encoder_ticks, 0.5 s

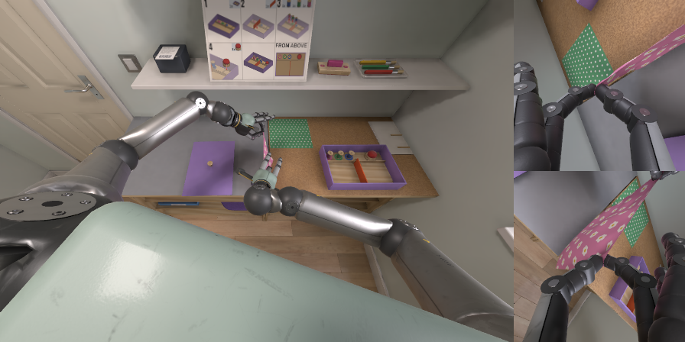R joints 43 12 -85 116 -16 -96 113, 452 105 235, 72 12 -68, 69 -23 69, 0, tips 0 -4 144, 23 78 145, 0 9 147, -23 78 145. L joints 42 47 -43 90 -53 -12 79, 667 192 234, 50 -51 -70, -70 24 -67, 0, tips 0 4 144, 23 -83 143, 0 -9 146, -23 -81 144. Torso joints 886. Base. Head 19 57. Camera 121 25 799, 51 17 -84, 32 -95 0
2542,2190,1081,3366,1871,954,3339,0,0,-4,144,23,78,145,0,9,147,-23,78,145,2523,2579,1561,3076,1448,1907,2943,0,0,4,144,23,-83,143,0,-9,146,-23,-81,144,886,0,0,2048,2263,2700

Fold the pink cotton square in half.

2544,2091,1011,3231,1894,995,3398,0,0,5,140,23,78,145,0,-10,138,-23,78,145,2475,2627,1565,3025,1459,1978,2884,0,0,-5,139,23,-89,140,0,6,139,-23,-81,144,887,0,0,2048,2263,2701
